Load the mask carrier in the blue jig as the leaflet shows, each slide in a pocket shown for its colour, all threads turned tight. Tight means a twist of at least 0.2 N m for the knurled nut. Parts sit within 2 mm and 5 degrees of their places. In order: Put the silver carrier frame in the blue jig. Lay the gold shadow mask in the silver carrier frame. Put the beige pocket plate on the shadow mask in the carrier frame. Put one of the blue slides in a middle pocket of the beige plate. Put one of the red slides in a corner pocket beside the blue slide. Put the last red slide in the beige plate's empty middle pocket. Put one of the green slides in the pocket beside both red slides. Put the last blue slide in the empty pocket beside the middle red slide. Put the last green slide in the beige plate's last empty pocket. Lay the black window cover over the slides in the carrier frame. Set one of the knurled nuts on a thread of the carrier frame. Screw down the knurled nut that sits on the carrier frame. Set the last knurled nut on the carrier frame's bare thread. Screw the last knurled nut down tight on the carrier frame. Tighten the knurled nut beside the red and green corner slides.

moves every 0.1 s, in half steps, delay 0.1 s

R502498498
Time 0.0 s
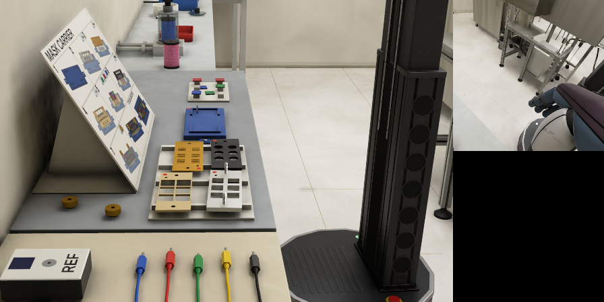C522 R473547736480593530595512527080t513490603i518589604m503590605r489590602l476588586e516476694

B501502503
B504509510
B509518520
B513527530
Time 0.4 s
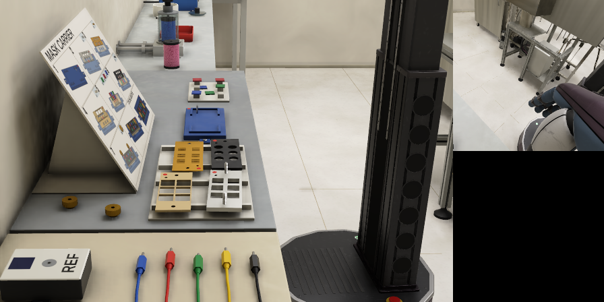C522 R472547732479593529595512529080t513490603i518589604m503590605r489590602l476588586e515476691

B517535540
B520543548
B523550556
B525556562
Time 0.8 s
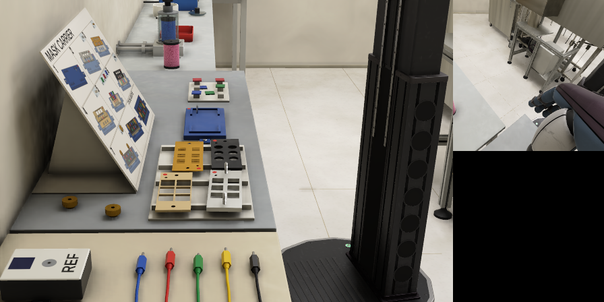C522 R461547698476593526591512541080t513490603i518589604m503590605r489590602l476588586e510476667

B526560566
B527562569
B528565572
B528564571
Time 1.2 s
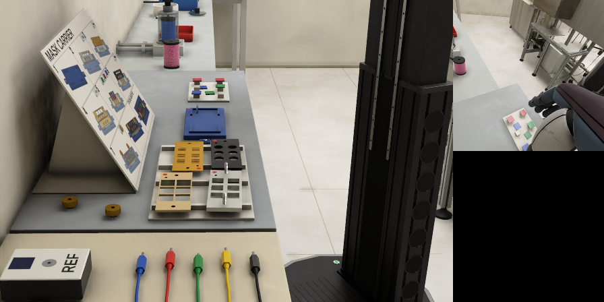C522 R452548643471593521581512558080t513490603i518589604m503590605r489590602l476588586e507476624

B528564570
B527561567
B525557563
B523551558
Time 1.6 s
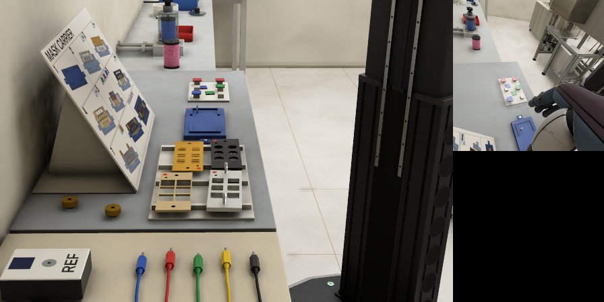C522 R455548585468593515567512573080t513490603i518589604m503590605r489590602l476588586e513476577

B520545551
B518538543
B514530534
B510521524
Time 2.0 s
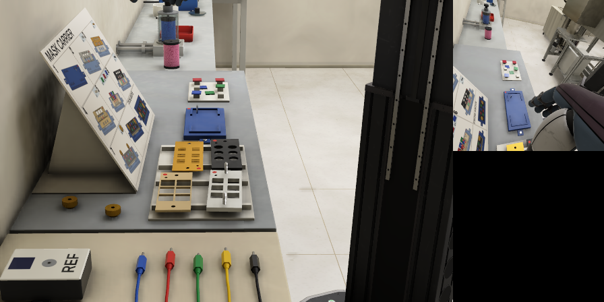C522 R465547546465593510556512582080t513490603i518589604m503590605r489590602l476588586e524476544

B506512514
hold
hold
hold
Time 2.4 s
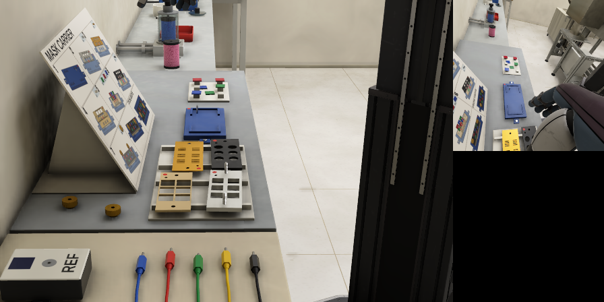C522 R468547537465593509553512584080t513490603i518589604m503590605r489590602l476588586e528476534

hold
hold
hold
hold
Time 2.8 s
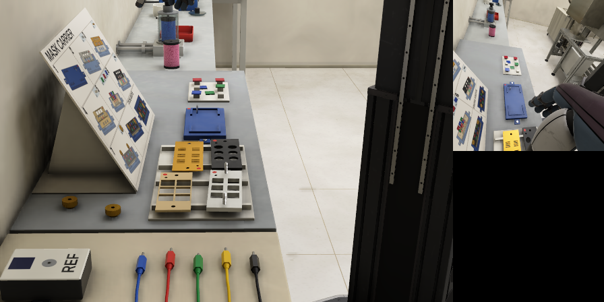C522 R467547538465593509553512584080t513490603i518589604m503590605r489590602l476588586e527476535

hold
hold
hold
Ri501500500r500487501l500496502
Ri502500500m501500500r500463494l502476506
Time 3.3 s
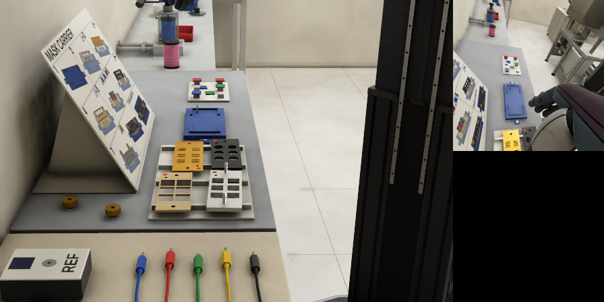C522 R467547538465593509553512584080t513490603i518589604m503590605r489590602l476588586e527476535

Rm502500500r502447471l505451493
Rr502458456l506450469
Rr502482463l504470462
Rr501496482l501493471
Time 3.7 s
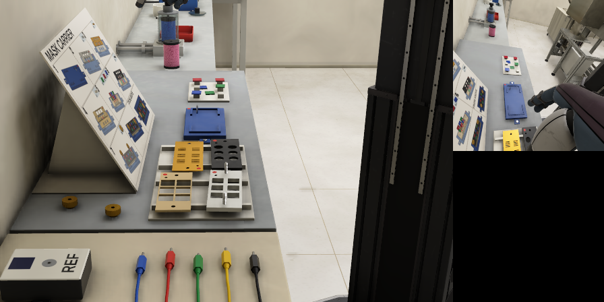C522 R467547538465593509553512584080t513490603i520589604m505590605r491537577l481540580e527476535

Rr500500496l500500490
Rr500500496l501500496
R502500500l500500497
R499502504500500502500
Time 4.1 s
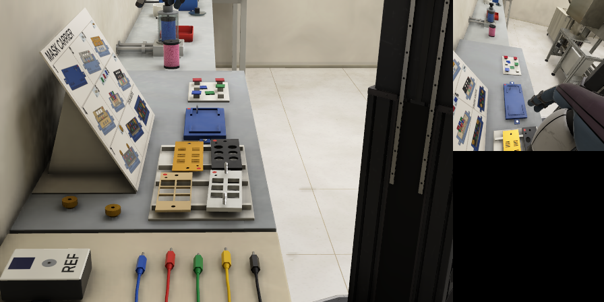C522 R468547538465593509553512584080t513489603i520589604m505590605r492534559l482532552e527476535

R494506509501500506500r500500499
R487510516503500509500
R482514521502500513500e492506501
R477518526501502514500e489504504
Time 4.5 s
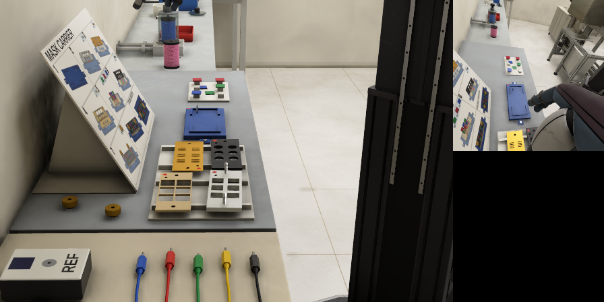C522 R466549539462592509553513584080t513489603i520589604m505590605r492534556l482533550e527477534

R472520531503500519500e489506502
R469524537502500521500e488512500
R466528543502498523500e488514500
R463530546502498525500e484516501
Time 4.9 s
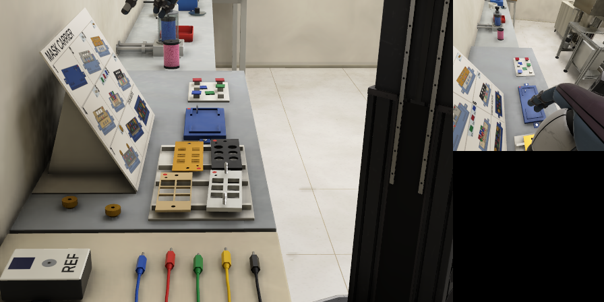C522 R460552544453588511552517584080t513489603i520589604m505590605r492534556l482533550e525478535

R460532550501496527500e484516501
R462532552501494527500e484518501
R463534556499492526500e482524501
R467536557497492526500e481524503
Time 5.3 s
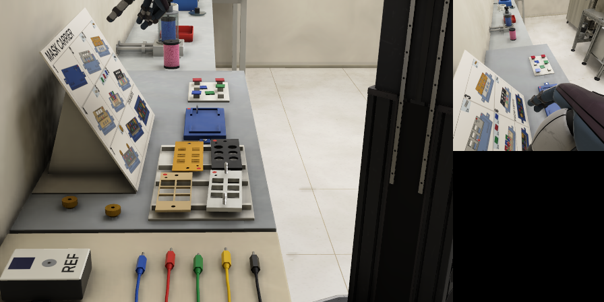C522 R450560555437577510545526585080t513489603i520589604m505590605r492534556l482533550e521482535

R472538556495490526500e479524504
R476540555492488523500e479526504
R484542554488484520500e479528504
R493544552485484518500e479532504
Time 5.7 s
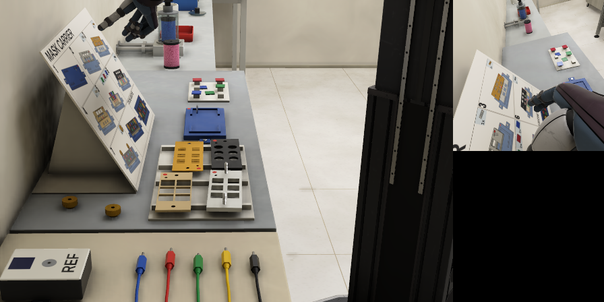C522 R443568567424565503534536587080t513489603i520589604m505590605r492534556l482533550e517487536

R503546549481484515500
R514546545476484508500
R527548542473484503500e475530512
R536546537468484498500e478540510
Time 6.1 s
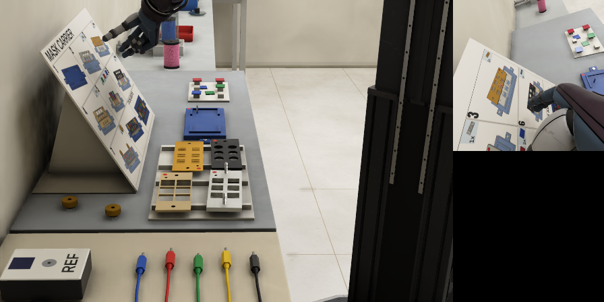C522 R442577576419557486520550584080t513489603i520589604m505590605r492534556l482533550e512493537

R543544530465484494500e480548509
R542538524464480487500e477552512
R528532515471466479500e482568511
R497524504491446472500e490586508
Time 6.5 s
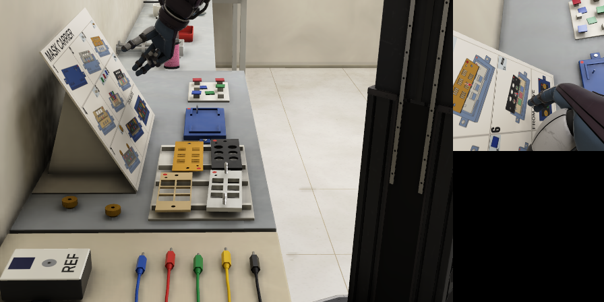C522 R449586582424554463513568572080t513489603i520589604m505590605r492534556l482533550e508502539

R467514490516430466500e501594506
R453506479541418465500e514594503
R456504472559414464500e522594504
R469504470574414463500e528590505
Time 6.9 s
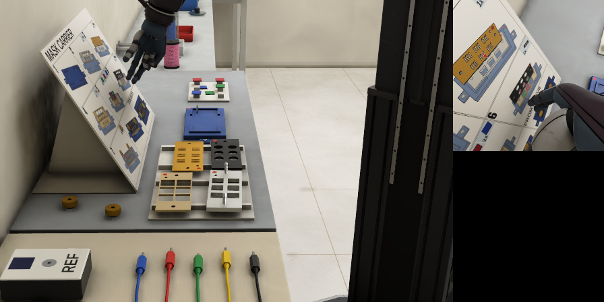C522 R446590581461572442495561579080t513489603i520589604m505590605r492534556l482533550e508520541

R483502470584420461500e533584506
R493500470592426462500e537580509
R500498467600428465500i502501500e541580511
R506494465605432472500i503501500e546578515
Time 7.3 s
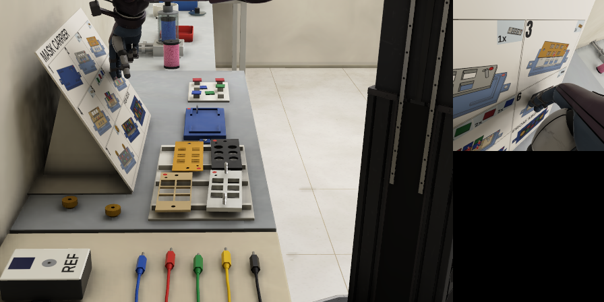C522 R443592576510598486457517588080t513489603i518588604m505590605r492534556l482533550e514537542

R510490465605440483500e549578521
R513490476594452497500e549578531
R515494497577462512500i499500500e551582544
R516496521555472522500i499500500e553586556
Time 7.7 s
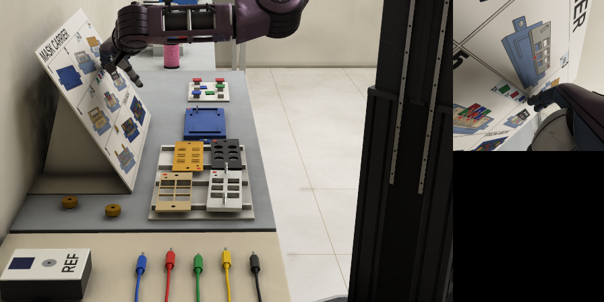C522 R445590572514579559424470558080t513489603i521589604m505590605r492534556l482533550e524553546

R517494540531480530500e552586571
R516492544510480536500e552580581
R519488532496476536500e554570585
R524486515488472532500e553560587
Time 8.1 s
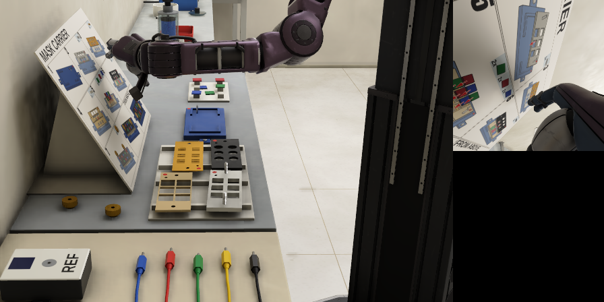C522 R447589579489561579425443534080t513489603i520589604m505590605r492534556l482533550e534570559

R529488495483468527500e554550585
R537492478480462523500e554540585
R543498465479458516500e554532583
R553502455480458511500e552524581
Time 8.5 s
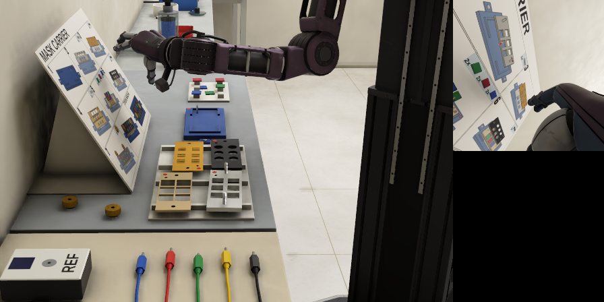C522 R451587579460564565431432525080t513489603i520589604m505590605r492534556l482533550e545581577

R560506450479458504500e547518576
R566508449478460500500e546512571
R570510452478462496500e543506565
R569510454479464494500e540500558
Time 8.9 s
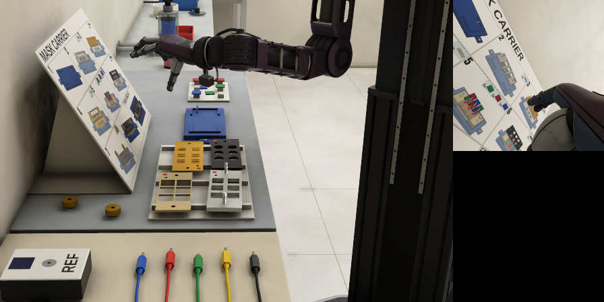C522 R462588568441570540428432514080t513489603i520589604m505590605r492534556l482533550e556585593

R571510458481468492500e537498554
R566508463483472491500e530496546
R561508468486476489500e525496541
R552506473487480492500e523496533
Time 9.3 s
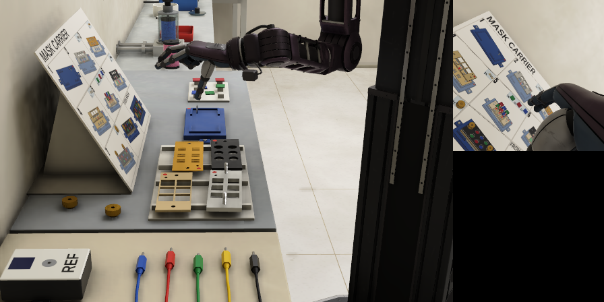C522 R476590559438577515423437506080t513489603i520589604m505590605r492534556l482533550e563584604

R542504479489484492500e518496526
R533502486491488494500e513496519
R522502490495492495500e508496514
hold
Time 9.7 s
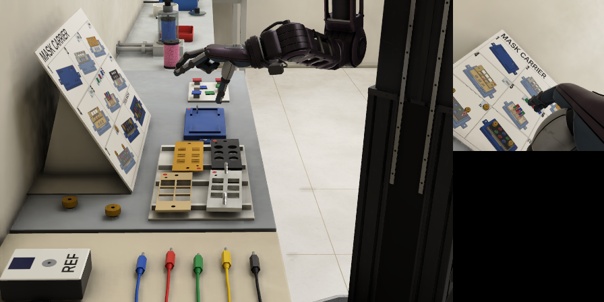C522 R486591554442581502419442501080t513489603i520589604m505590605r492534556l482533550e567584609

hold
R500500498
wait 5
R501500496
hold
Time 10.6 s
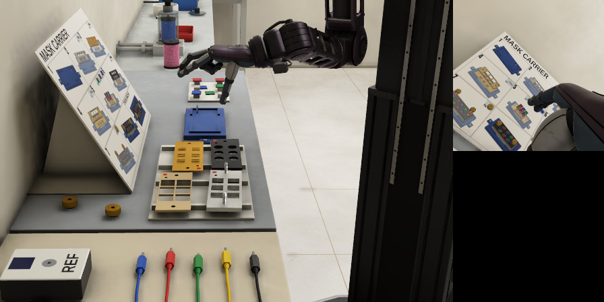C522 R487591554443582500418443500080t513489603i520589604m505590605r492534556l482533550e568583610

hold
hold
R506504481493490495500t500506501i500494501m500493500
R511510461486480489500t500505501i500496501m500497500e474502518
R516514444481470482500t500523504i499489503m500488501r500500498l501500499e446500531
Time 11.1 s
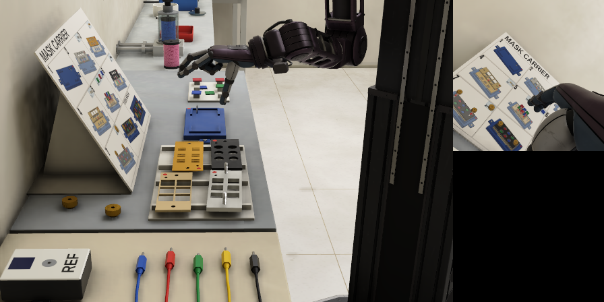C522 R487592552444583497417444499080t513491604i520588605m505588605r492534556l482533550e567583610

R520516435478464478500t500506500i500495500m500495500r500499500l501500500e426496537
R526516423476456473500r500499500e430494528
R534514415475450471500t500495498i500501498m500499499r500500501l500500501e436494519
R544512406476444467500t500501500i500501500m500497500e431492510
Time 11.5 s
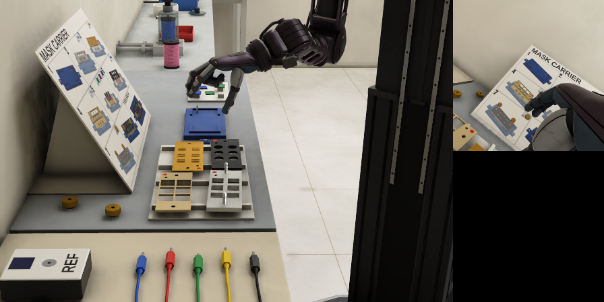C522 R492595539460588473412455486064t513503605i520579606m505580606r492533555l482533550e555583616

R552510404478440463500t500499500i500499500m500499500e418488501
R556506406491440462500t500499500i500499500e403486484
R557506413505444462500
R549506421519454465500m500501500
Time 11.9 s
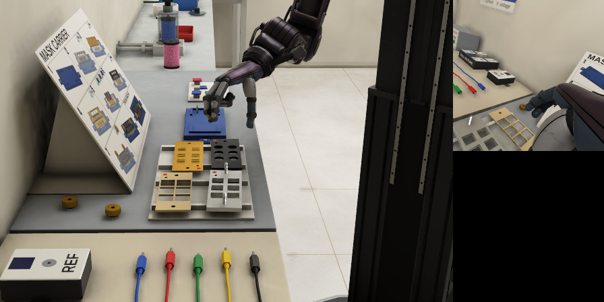C522 R503597520497588453414473456065t513501605i520579606m505578605r492534556l482533550e540581615

R537508433528468470500
R517510450536488482500
R503512464536506490500e475488416
R494510477531514498500e454474439
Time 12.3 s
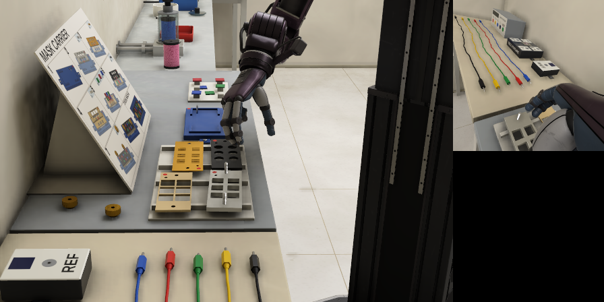C522 R511600507524593471424500436067t513500605i520579605m505579605r492534556l482533550e526579600

R495506483524516502500e395436463
R490510490519518506500e358398466
R482516497519522506500e364376453
R478520498519528506500e396372432
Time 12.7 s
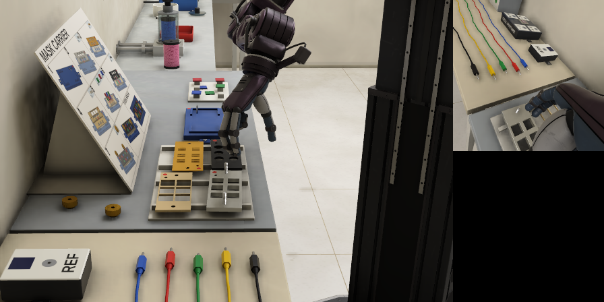C522 R509602504521597486417510445067t513500605i520579605m505579605r492534556l482533550e509567590

R476520498519534508500e430378418
R474520497516536511500e461396416
R476520500514536513500e486418418
R477520502512536512500e502432421
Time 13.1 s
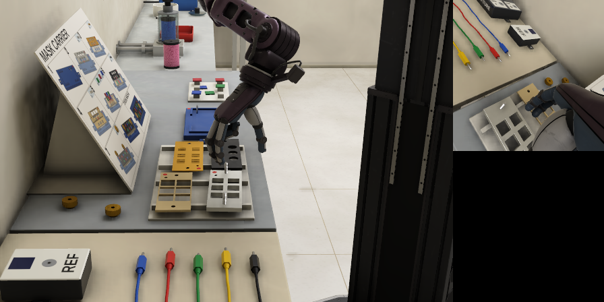C522 R504606503513599494407511466067t513500605i520579605m505579605r492534556l482533550e493544574

R480518500510534512500e513448429
R482516501508530512500e519464440
R488514500504524511500e521480453
R492510501503520509500e516484468
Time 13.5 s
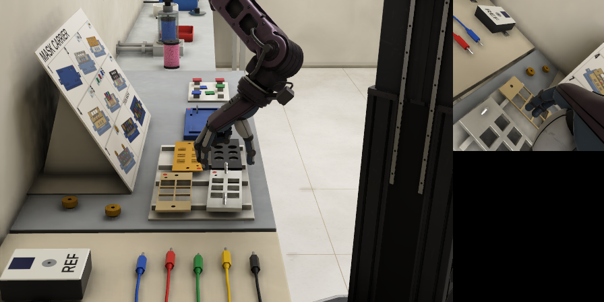C522 R498610504504600499401504490067t513500605i520579605m505579605r492534556l482533550e495532560

R496506501503514505500e512492478
R500502502502506502500
hold
hold
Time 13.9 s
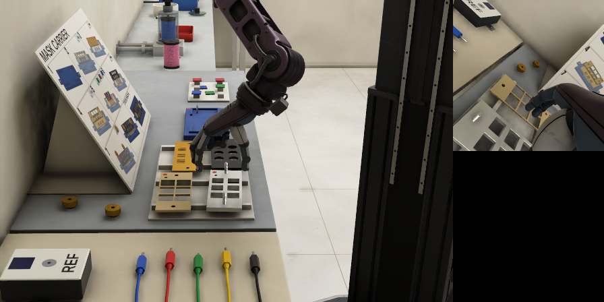C522 R497612504500600500400500501067t513500605i520579605m505579605r492534556l482533550e498531555

hold
hold
R504498501
hold
R504498501
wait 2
R506514503500502500500e506498491
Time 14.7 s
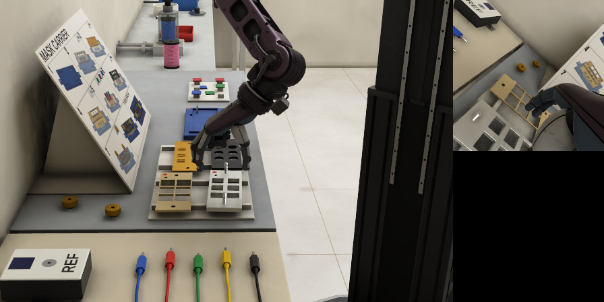C522 R497612504500600500400500500067t513500605i520579605m505579605r492534556l482533550e497531555

R507530507e513502482
R509536508500504500500
R509534508
R505528505500502500500
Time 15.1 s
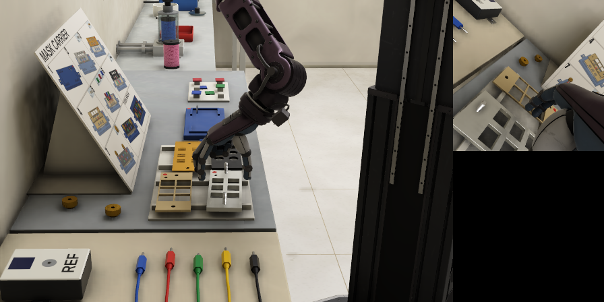C522 R498617505500600500400500502067t513500605i520579605m505579605r492534556l482533550e499531553

R504524503
R502518500
R504516501
hold
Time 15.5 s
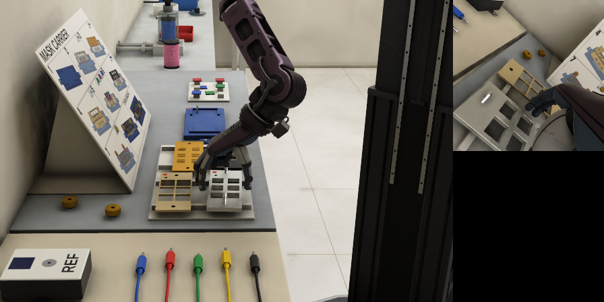C522 R498622506500600500400500503067t513500605i520579605m505579605r492534556l482533550e501535553

R502502500
hold
Rt500504500i500495500m500495500
hold
Rt500504500i500495500m500495500
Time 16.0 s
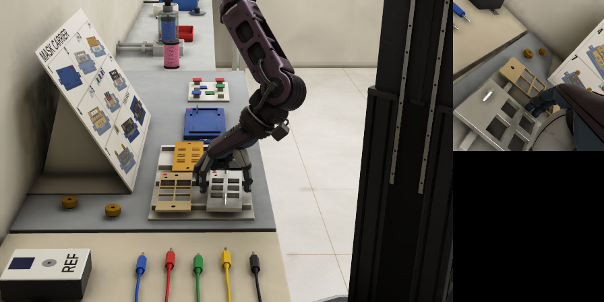C522 R498623506500600500400500503065t513500605i520578605m505578605r492534556l482533550e502536553

Rt500504500i500495500m500495500
Rt500504500i500495500m500495500
Rt500501500i500499500m500499500
Rt500509500i500497500m500497499r500500499l500500499
Rt501518499i500493500m500493499r500500497l501500498
Rt501523498i499490500m500490498
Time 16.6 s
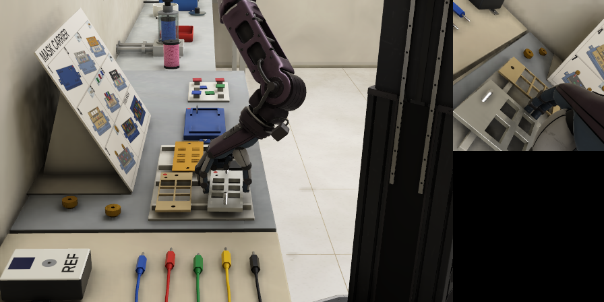C522 R498623506500600500400500503056t513504605i520573605m505573605r492534555l482533550e502536553

Rl501500498
Rt501522497i499487499m500488498r500500498l501500498
Rr500500498
Rr500500498l500500498
Ri499488499r500500498l500500498
hold
R504496499r500500498l500500498
R502480500
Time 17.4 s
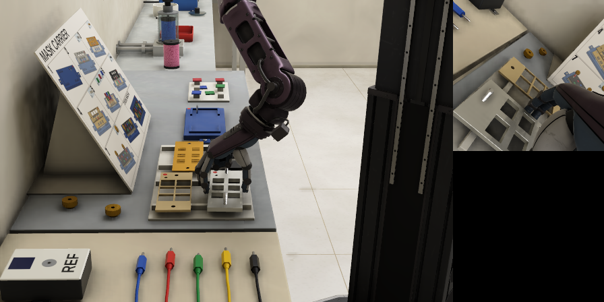C522 R498623506500600500400500503054t513505604i520572605m505572605r492533550l482533545e502536553

R501462504
R500452522r500501498l500501499e472456511
R498456546e467444514
R494472580e459452535
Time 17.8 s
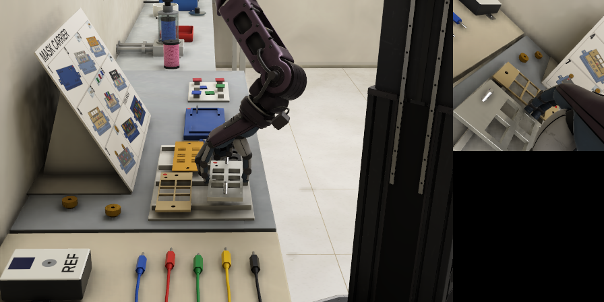C522 R498618507500600500400500502054t513505604i520572605m505572605r492533549l482533544e499532555

R488490610502498500500e452472564
R487500626e453488581
R488502630500498500500r499501499l500501500e456500596
R489502628e462496597
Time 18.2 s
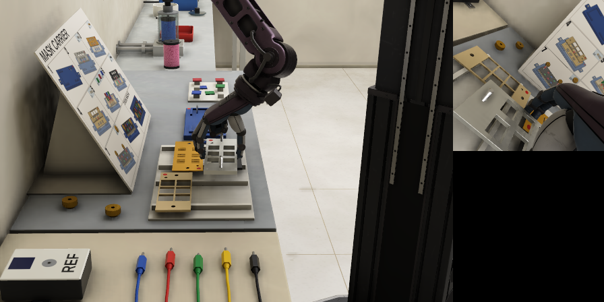C522 R495614527500600500400500501054t513505604i520572605m505572605r492534548l482534543e489525566

R489502626500498500500e470496596
R490500624502498500500e476492597
R489502626502498500500e483498615
R489502626e495508639
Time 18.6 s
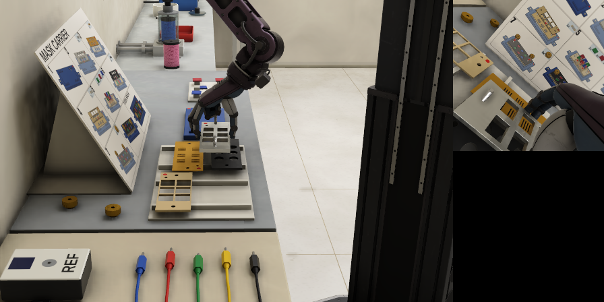C522 R493615553500600500400500500054t513505604i520572605m505572605r491535547l482535543e483524586

R489502628500498500500e510510667
R487502628e529506676
R487502626500498500500e546496669
R489500616e551482642
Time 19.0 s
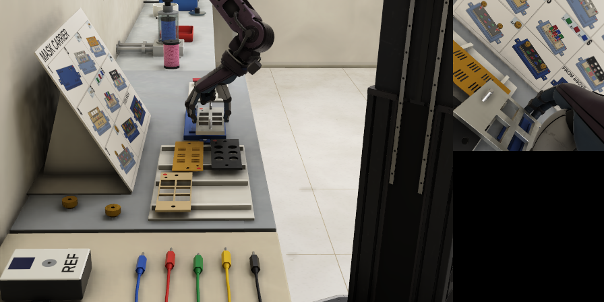C522 R490616579500600500400500499054t513505604i520572605m505572605r491535547l482535543e484525617

R490500602e551478611
R491506572e538486570
R494510544e522492537
R499508518e510498514
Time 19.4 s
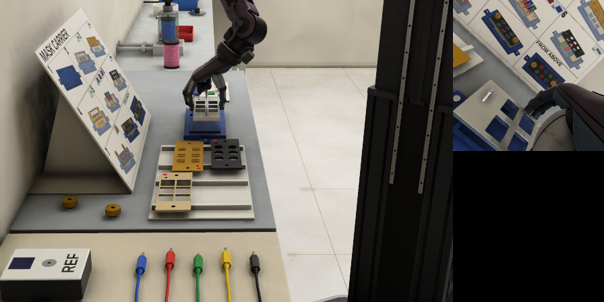C522 R487617600500600500400500498054t513505604i519572605m505572605r491535547l482535543e493522640

hold
hold
R500498498500498502500
hold
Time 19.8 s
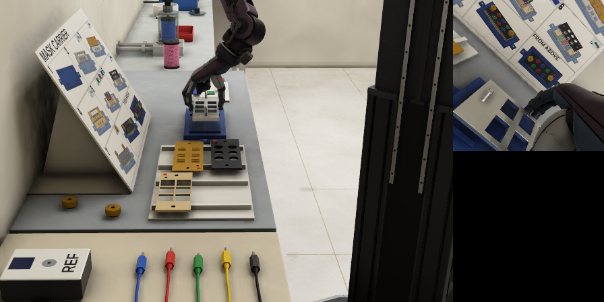C522 R487618602500600500400500498054t513505604i519572605m505572605r491535547l482535543e494522642

hold
hold
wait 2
R501498496
hold
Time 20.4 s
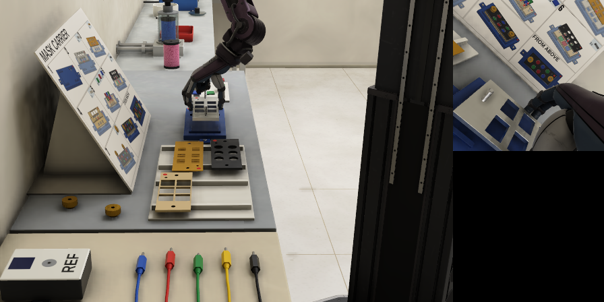C522 R487618602499600500400499497054t513505604i519572605m505572605r491535547l482535543e495522642

hold
hold
R498502498
R498504498502502500500
R498508498
